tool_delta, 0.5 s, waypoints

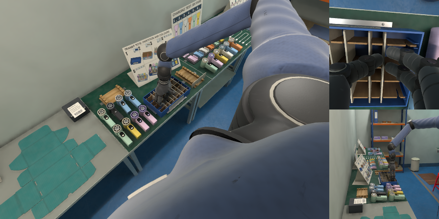R -13 839 624, -4 100 -4, -70 -6 -71, 3, tips 0 -13 175, 15 13 177, -15 13 177. Base. Camera 1719, 0 83 55, 100 0 0

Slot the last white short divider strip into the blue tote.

R500515485507499501505t500497501i500502501m500502501 B500500500
